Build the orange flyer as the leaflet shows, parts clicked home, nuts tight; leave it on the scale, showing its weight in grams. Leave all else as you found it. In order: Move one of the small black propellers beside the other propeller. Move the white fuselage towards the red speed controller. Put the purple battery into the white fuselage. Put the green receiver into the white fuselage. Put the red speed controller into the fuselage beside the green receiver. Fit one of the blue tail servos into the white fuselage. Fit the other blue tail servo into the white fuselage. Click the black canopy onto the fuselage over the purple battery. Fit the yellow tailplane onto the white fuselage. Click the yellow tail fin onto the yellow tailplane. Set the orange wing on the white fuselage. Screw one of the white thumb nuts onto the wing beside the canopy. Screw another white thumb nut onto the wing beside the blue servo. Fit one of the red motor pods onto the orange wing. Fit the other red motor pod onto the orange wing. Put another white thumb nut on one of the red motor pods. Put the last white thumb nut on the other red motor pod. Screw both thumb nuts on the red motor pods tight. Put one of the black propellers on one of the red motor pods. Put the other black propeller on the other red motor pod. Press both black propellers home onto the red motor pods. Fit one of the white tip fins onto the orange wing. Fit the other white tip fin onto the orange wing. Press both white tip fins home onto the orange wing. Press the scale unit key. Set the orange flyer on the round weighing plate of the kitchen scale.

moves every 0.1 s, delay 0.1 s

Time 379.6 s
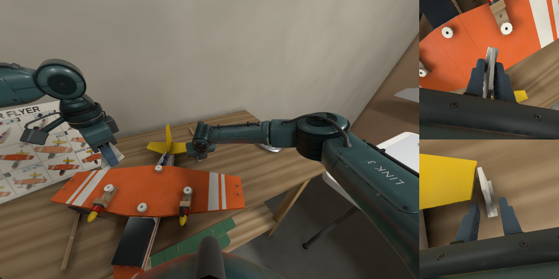C537 R488618375484587547595500532030e560545315 L435573322499600500426499567015e379518272 E500538

R499506504
R500502501
hold
R500500500500500500491
hold
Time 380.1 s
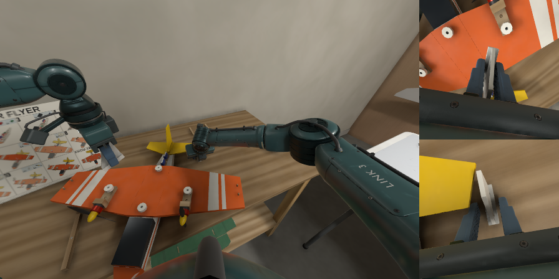C537 R487621376484586547595500532030e558547315 L435573323499600500426499567015e379519273 E500538

hold
hold
R500500500500500500494
hold
hold
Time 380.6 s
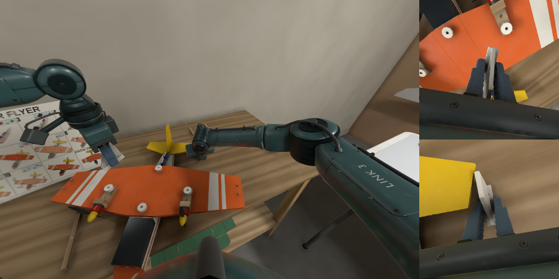C537 R488621377484586547595500532016e558547315 L435573322499600500426499567015e379519273 E500538

hold
hold
hold
R501500500
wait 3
E508500
E532500
E565500
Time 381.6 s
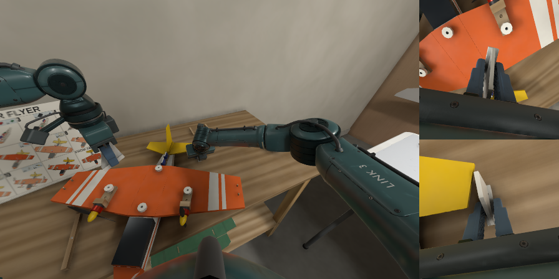C537 R489621377484586548595500531015e558547315 L435573323500600500426499567015e379519273 E500538

E597500
E617500
E618500
E601500
E568500
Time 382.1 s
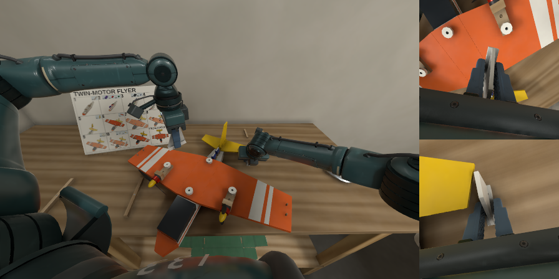C537 R554621368507586550599500486015e589547281 L482573343500600500464499593015e410519324 E527538

hold
hold
hold
hold
hold
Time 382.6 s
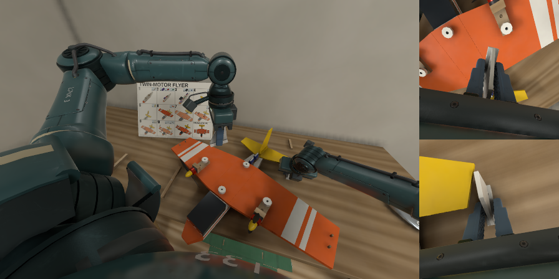C537 R584621352518586547593500463015e598547260 L509573345500600501487499599015e434519343 E540538

hold
L500490500
R501499500 L497482503500499500500
R502495497 L487489515499494502500
R502490494 L476504527498487505500
R501484490 L469516534498484506500e486510497
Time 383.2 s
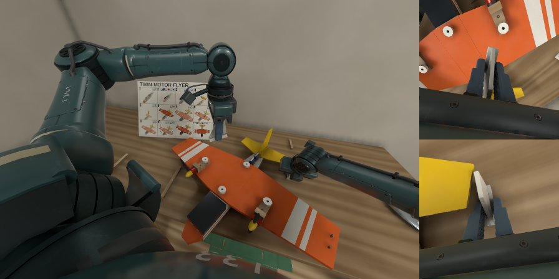C537 R585620351518586547593500463015e599547259 L507568347499600500484500599015e433518342 E540538

R500480487 L468521536498483506500e486511497
R501476485 L467523536498483506500e489512498
R500477485 L467524536498483506500e490512498
R500481488 L467524536498483506500e494510499
R500485491 L468523536497483505500e497508500
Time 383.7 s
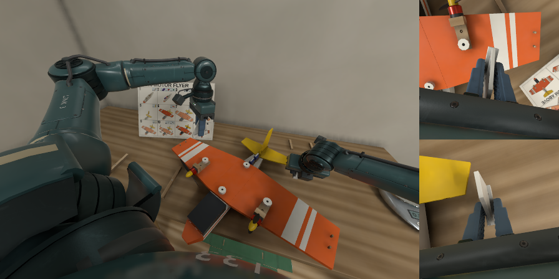C537 R585610345518586547593500463015e605540254 L490579365489599494455501589015e427524341 E540538

R500483495 L468523535497483505500e501507502
R499478495 L469523534497484505500e505506504
R494479482500504500500 L472521531497485504500e507506505
R489483466499508500500 L478519526498488504500e509504505
R485489455499510500500 L487517515499493502500
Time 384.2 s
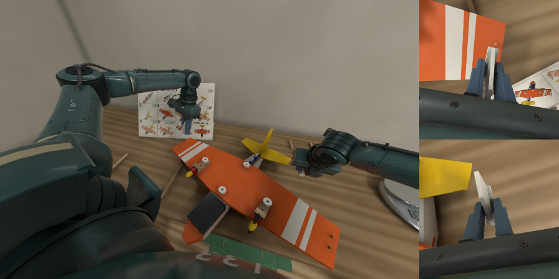C538 R584600340519586547592501461015e608533250 L474591383484597483430501572015e428528342 E540538

R484493450500510500500 L495515506
R484495448500511500500e508486485 L500510501
R483496448500511500500e506489488
R483495449500511499500e504491491
R484495450499511499500
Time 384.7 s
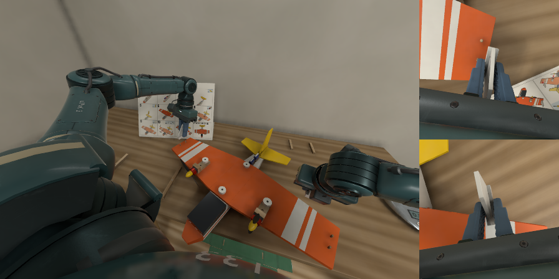C537 R576595315527586542584501445015e613526242 L470597387483597481426501567015e430530343 E540538

R485496455499510500500
R487499462500508500500
R492506476500505500500
R497512490
R499510498
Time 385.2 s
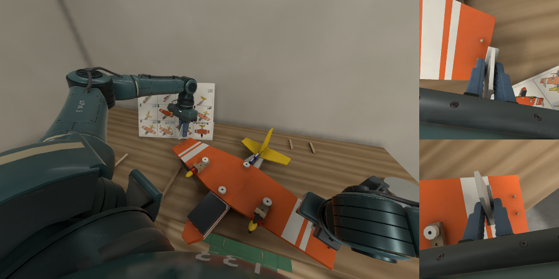C537 R569594294533586538575500433015e614525240 L471597387483597481426500567015e430530343 E540538

hold
hold
R505500494
R511500489499500500500 L500500499
R515501484 L500500491
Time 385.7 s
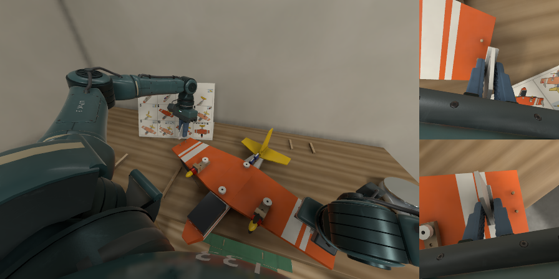C537 R569597293533587537574500433015e615526239 L471597387483597481426500567015e430530343 E540538

R516501484 L501500484
R512504488 L501503484501500500500
R507507493 L501507489
R503509497 L500508495
R501507500 L500507499
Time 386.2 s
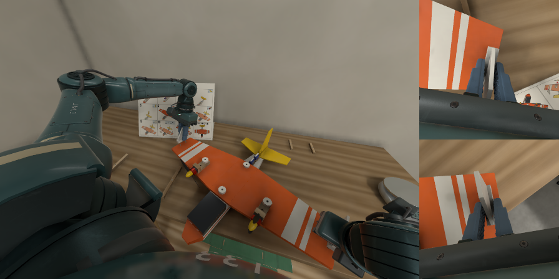C537 R576599286534587537574500433015e619527231 L471598381483597482426500567015e426531342 E540538

R500505500 L500506500
R499505500 L500506500
R500506500 L500506500e500507501
R500507501 L500506500e499506500
L500505500
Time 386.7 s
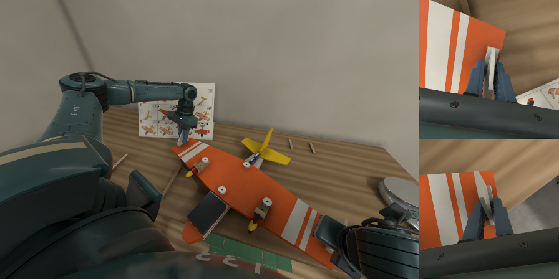C537 R576602286534587537574499433016e619529231 L471602381483597482426500568016e426532342 E540538

hold
R500500500
hold
R500500500500500500534 L500500500500500500534
hold
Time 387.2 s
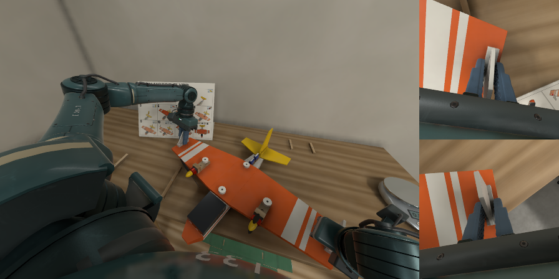C537 R576603286534587537574499433016e619529232 L471603381483597482426500567016e426533342 E540538

hold
hold
hold
hold
R500499500 L500499500
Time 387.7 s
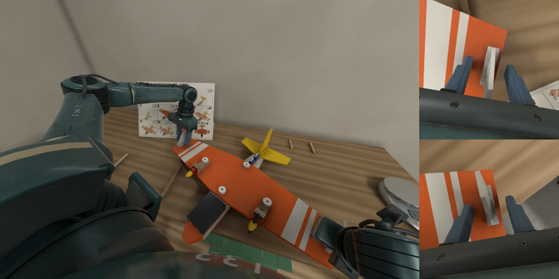C537 R576603286534587537574499433050e619529232 L471603381483597482426500567050e426533342 E540538

R500494500 L500494500
R500489500 L500489500
R500488500 L500487500
R500489500 L500488500
R500484500 L500484501
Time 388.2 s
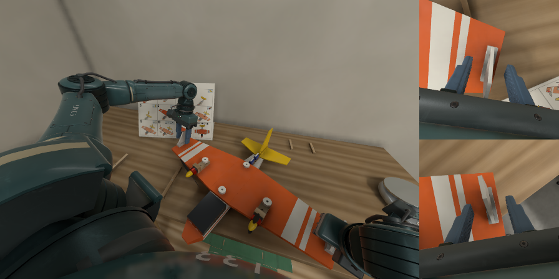C537 R576599286534587537574499433050e619527231 L471599381483597482426500567050e425533341 E540538

R499477500 L501480502499499499540
R499465499 L503481505496495493540
R500455499e497471487 L506486509492490485540
R501453499498496498500 L507493512488486480540
R501460499496493496500 L507497513488486479535
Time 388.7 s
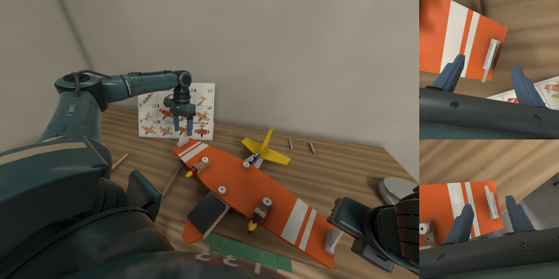C537 R576582286534587537575499434050e619518227 L473590383499596473421516559076e425532341 E540538

R501477499496495497500 L505499509492491487500
R500492499 L502500503497496495500e500508501
Le498512500
Le497514500
Le499512501
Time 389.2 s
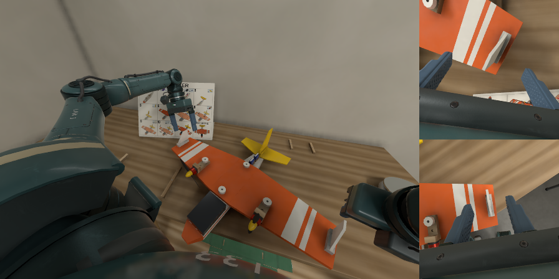C537 R576573285534587536579494438050e618512224 L474590386518592465419534548106e425535342 E540538

Le499511501
Re500501500 Le500512500
L501500500e501511500
Re500501500 Le501511500
Le502512500
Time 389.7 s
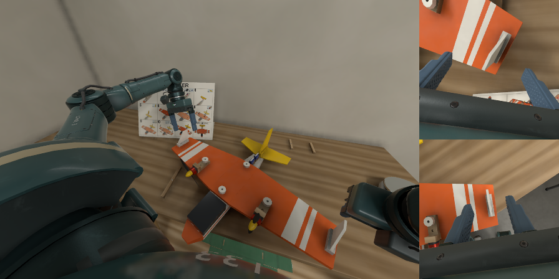C537 R576573285534587535579494438050e618511223 L474589386518592465419533548106e425541342 E540538

L500500500e501512499
Le502512500
Le502514499
Le503513500
Le503513499
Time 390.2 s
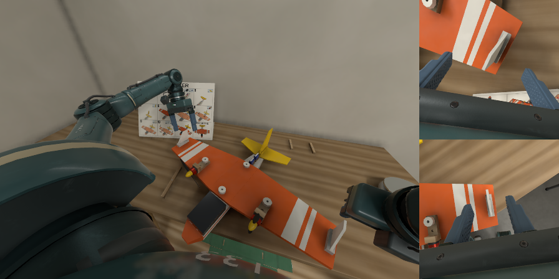C537 R576573285534587535578494438050e618512224 L474590386518592466419533548106e426548342 E540538

Le504514499
Le505515499
Le506514500
Re496488497
R501500500e492478495
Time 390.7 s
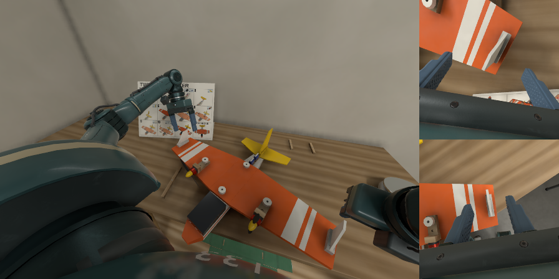C537 R576574285534587535579494438050e618512224 L474590386518592466419533548106e428555342 E540538

Re489474494
Re488475495
R501499500499497499540e490481496 L500500501499498497500
R502498498494487494540e495490497 L502499505495492488500
R504498496489477489540 L503498509492487479500
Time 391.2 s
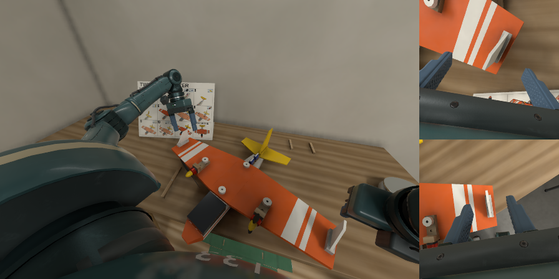C537 R577573286535587536581492441056e613500221 L474590387521591465419537546106e428556342 E540538

R505499496487473486540 L501497509491484475500
R506499497489473484537 L499496507492483475500
R506499499491473483500 L495496504493483474500
R506499501493474483500 L492496501495484475500
R506499505495478485500 L490496499496487478500
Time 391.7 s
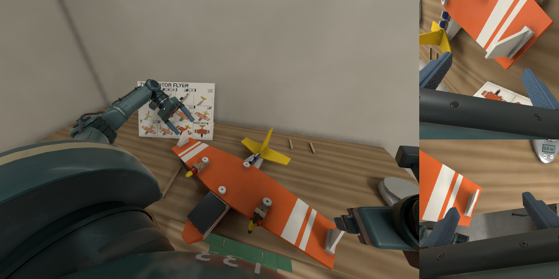C537 R579573284541583538591461488101e612498220 L474588390568566467436575516106e421558337 E540538

R505498508498481487500 L490495497497489481500
R505498510499483489500 L489496496498489484500
R505499509500486490500e498497498 L490497496499491487500e480487484
R504499508501489492500 L491498496499493489500e485492486
R504499508501490493500 L492499496499494489500e488501486
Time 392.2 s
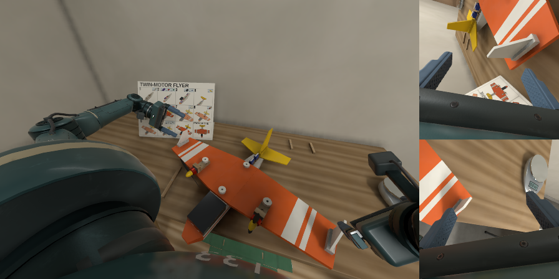C537 R582572288545574550579441517106e611497220 L469586389589541480459591504106e407553327 E540538

R504499508501490493500 L491499495500494490500e489511485
R505499509501489493500 L490499495500493489500
R507498514503483490500 L485497493500490484500e491542470
R511497519505477486500 L479498490501487479500e496560459
R515497518508474484500 L478505489502487480500e504559461
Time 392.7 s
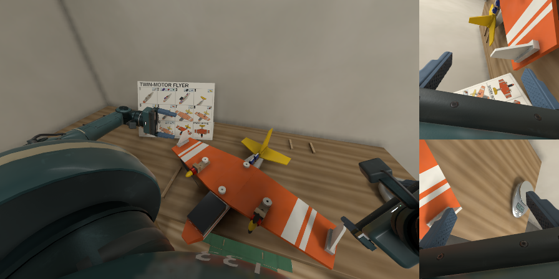C537 R585571294542565563563429532106e612498218 L463584386598518494482598499106e402562317 E540538

R517497515510473485500 L483514491501491485500e511546472
R516497508512472486500 L492523495501496492500e516534487
R515496501513472487500 L497529498500498497500e516525497
R509495491515472489500 L500525499
R503494484517473491500 L501518499
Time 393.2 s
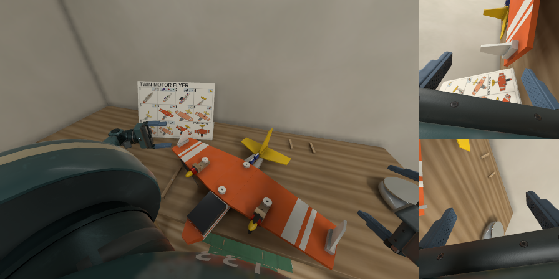C537 R593569298518541589524410536106e621510198 L457595383600500506500600500106e407585305 E540538

R496495482515477494500 L501509500
R493496484512483496500 L500504500
R490496487510485497500
R490496487510486498500
R491497489508489499500
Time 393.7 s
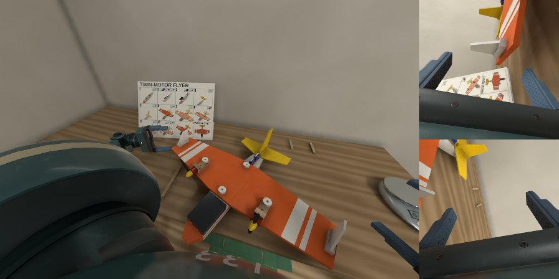C537 R591568290488519598505402519106e621533169 L457598382600500506500600500106e409587305 E540538

R493498492505492499500
R493498495504494499500
R493498496505495500500
R492499495504494500500
R493499495504494500500e497505496
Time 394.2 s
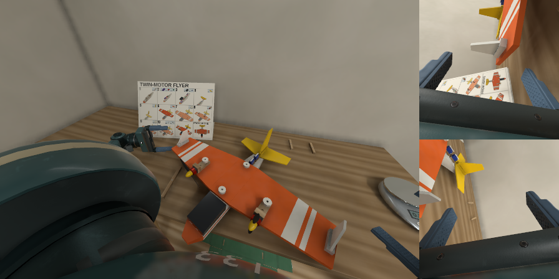C537 R588567286477510597502401511106e617542162 L457598383600500506500600500106e409587305 E540538

R493499494504495500500
R492500494503494500500
R492499494503494500500
R493500494504494500500
R492508493504494500500
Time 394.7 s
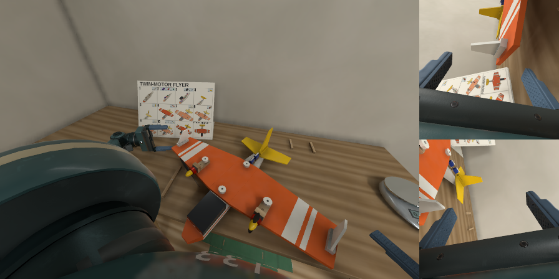C537 R584566283468505594500400505106e616542160 L457597383600500506500600500106e408586305 E540538

R491520492504494500500
R493531494503496500500
R497537498
R500539500
R501539501
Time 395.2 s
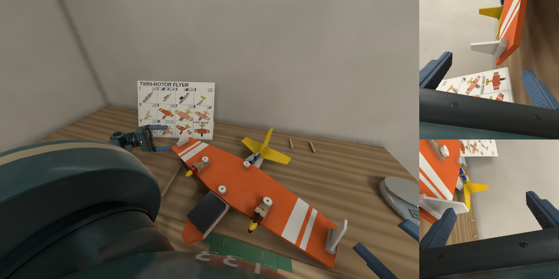C537 R581580280461500592500400500106e618545163 L457597383600500506500600500106e408587305 E540538

R501538501
R500535500
R500527500
R500518500
R500510500
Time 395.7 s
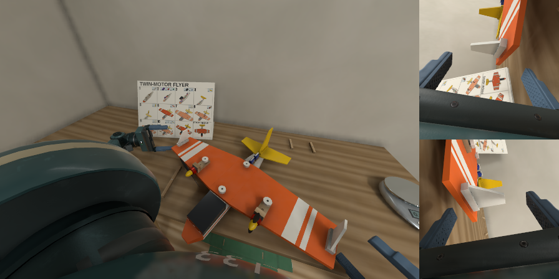C537 R581597280461500592500400500106e621551171 L457597383600500506500600500106e408587305 E540538

hold
hold
hold
L509500500
R500500502 L519499500
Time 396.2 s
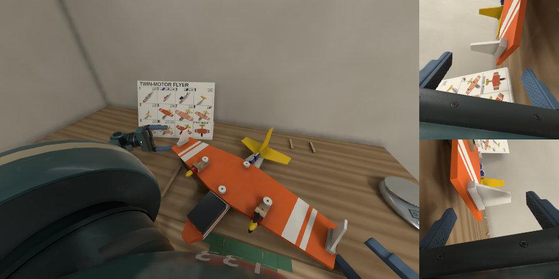C537 R581598280461500592500400500106e621553173 L457597383600500506500600500106e408587305 E540538

R499500509 L526499500
R498501516500500499500 L527499501
R495501520 L527500501e507503502
R493501520e502510516 L526500501e507502503
R492500517 L522499501501500500500e505502503
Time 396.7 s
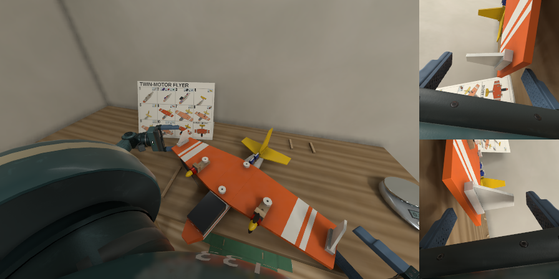C537 R580599286460500592499400500106e622555177 L471598383600500506500600500106e411590305 E540538

R494501513 L516500501
L509500500
R499500503 L503500500
R500500500
R500500500500500500460 L500500500500500500460
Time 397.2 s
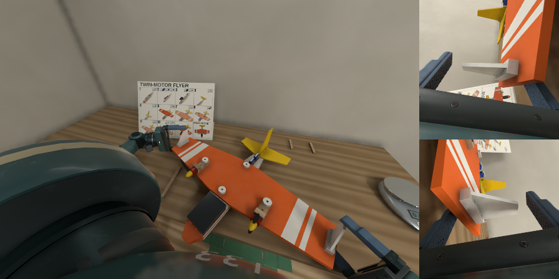C537 R578600291461500592499400500106e623559182 L476598383600500506500600500106e413591306 E540538

R500500500500500500460 L500500500500501500460
R500500500500500500465 L500500500500500500462
L500500500500500500500
hold
hold
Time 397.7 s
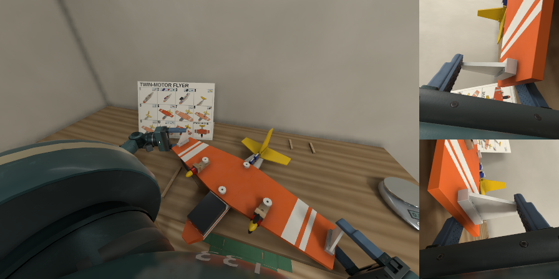C537 R578599291461500592500400500072e623559182 L477598383600500505500600500073e413591306 E540538

hold
hold
hold
R500500500499500500504 L500500500500500500505
hold
hold
R500500500500500500500
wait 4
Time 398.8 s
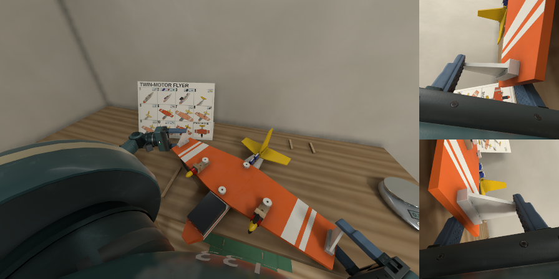C537 R578599291461500592500400500071e623559182 L477598383600500505500600500071e413591306 E540538

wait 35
E493500
E472500
E442500
E408500
E379500
E358500
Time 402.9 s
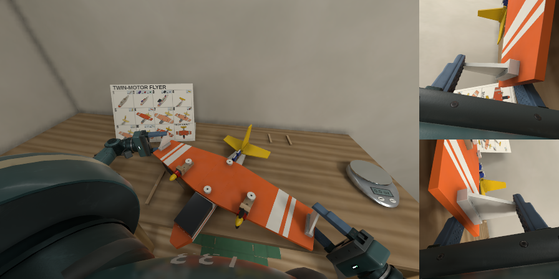C537 R565599304444500583500400500071e630559205 L449598376597500524500600500071e401591288 E530538

E349500
E353500
E369500
E395500
E430500
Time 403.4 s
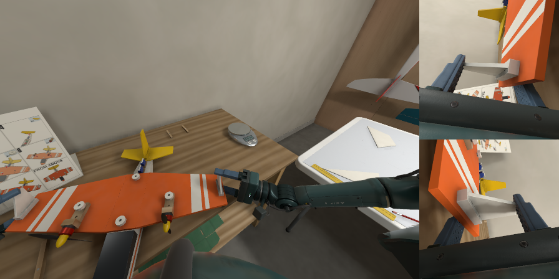C537 R500599328403500523500400500071e615559299 L366598301555500583500600500071e390591204 E487538

hold
hold
hold
hold
hold
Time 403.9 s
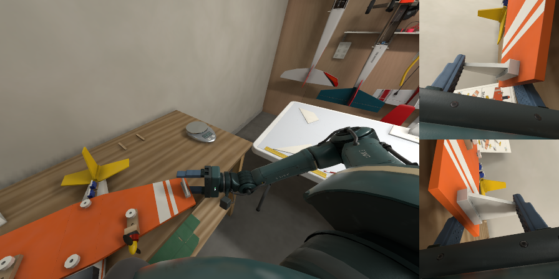C537 R477599325400500499500400500071e595559324 L353598266533500594500600500071e400591178 E473538

hold
R500500500500500500536 L500500500500500501536
hold
hold
hold
hold
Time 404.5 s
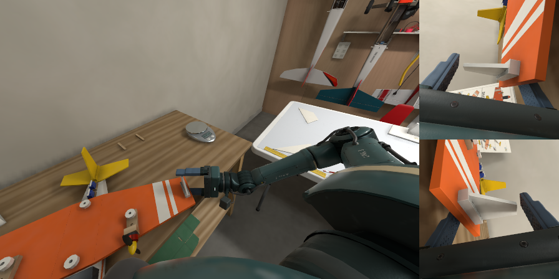C537 R477599325400500499500400500094e595559324 L353598266533500594500600500091e400591178 E473538

hold
hold
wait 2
R506500500 L498500495
R514500501 L495500488
R521500501 L493500481
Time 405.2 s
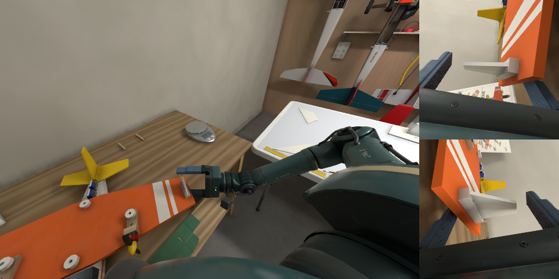C538 R479600325400500499500400500107e596558324 L353598265533500594500600500107e401591178 E473538

R524500500 L492500476
R522500500 L491500474
R517500500 L491500475
R510493500 L492500480
R504483500 L495501486
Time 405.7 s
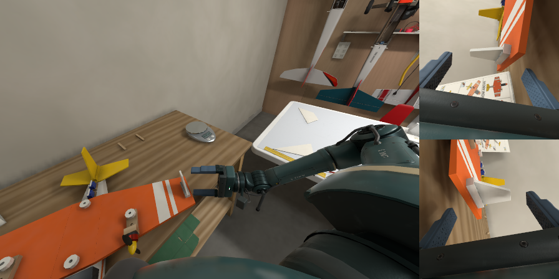C537 R489599325400500499500400500107e603554319 L348598253533500594500600500107e400588175 E473538

R500470504 L498494492
R498461511500501499460 L499484497
R497465516500505499460 L500477499
R497480516499510498460 L500477500e498492492
R498491516499513497460 L500478500e498492493
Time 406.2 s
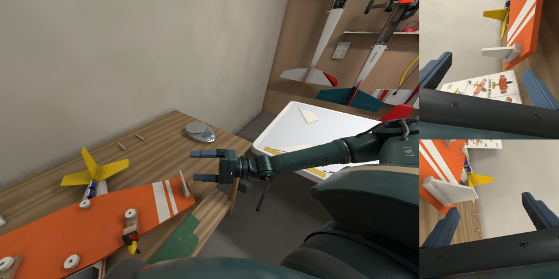C537 R489584330400502504498400500091e608548315 L348591249533500594500600500107e400586173 E473538

R499495516499514496460 L500479500
R499496515499514496460 L500478500
R499498516499513496460 L502478502e501503501
R499500518499514495460 L504478503e503505501
R498501520499514495460 L506478504e502502499
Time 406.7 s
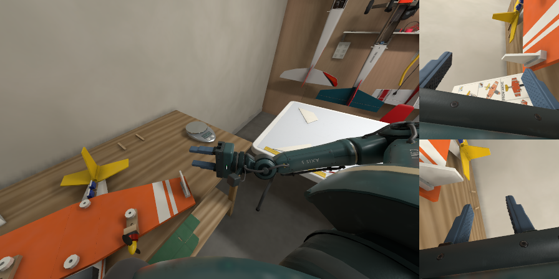C537 R488581338404509526492400503046e610548313 L348580250533500594500600500107e399583170 E473538

R499501520499514495460e491495511 L506477504e501497496
R500502521499516495500e488493514 L508478504499502501500e498493496
R501502525499522493500e481494520 L514483507494510506500e487482499
R502504527497528491500 L520487509488518512500
R505505522495532490500 L524493511484522516500
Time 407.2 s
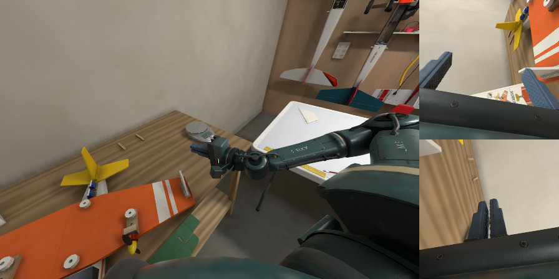C537 R487581349418518555485402509000e604547320 L353569253541508591494600494107e398581169 E473538

R509505514493533491500e456497532 L526498512483523517500
R512504505492532492500e447490532 L528502513483523516500
R514503499492532493500e441482531 L530504513483523516500
R516502495493533494500e435483526 L530505514483524517500
R517501495493533494500e437481519 L529505514483524517500e488464509
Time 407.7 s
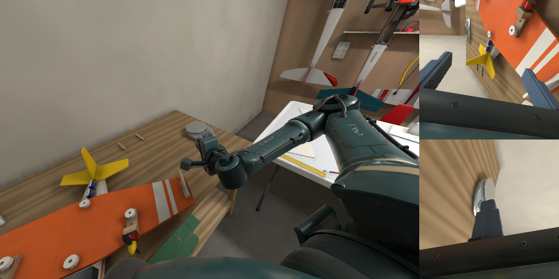C537 R492583353463536586482407532000e581542335 L368569259565548559459587475107e384561173 E473538

R518501496492533496500e445479512 L528505513484523517500
R518501497491533499500e455479506 L527504513487522518500e488423524
R519499500491533501500e466479502 L526504514491523522500e494436526
R519501501491533501500e475480499 L530507518496526525500e495459529
R518501503490533501500e481480498 L528504520500526525500e499462526
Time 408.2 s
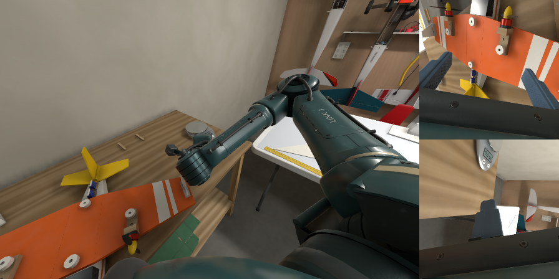C537 R501584352517551584502414552000e556532341 L382572267559579518423561483107e377530184 E473538

R517502504490532501500e486482497 L523502517502523524500
R515502505490532503500e489481496 L523502517502523524500
R512503506491532504500e489479495 L523502518501523523500
R508502508492532506500e490480495 L522501518501522522500
R506502509492532507500e490481494 L519501516501520520500
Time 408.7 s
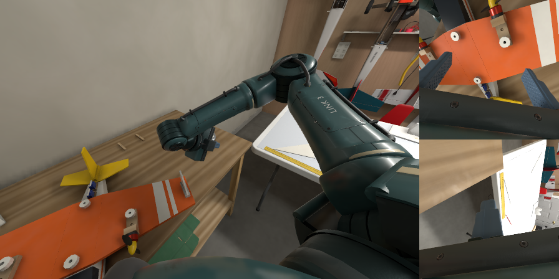C537 R509585355555565552537425554000e548522339 L394573276524597501405523522107e378511198 E473538

R503501510492531507500e493488496 L515500513502516516500
R501501511493531508500e496501500 L512500510501512512500
R499501512494531508500e499510503 L507500507501507508500
R499502514495531509500e500511503 L504500504500504504500
R498502515497531510500
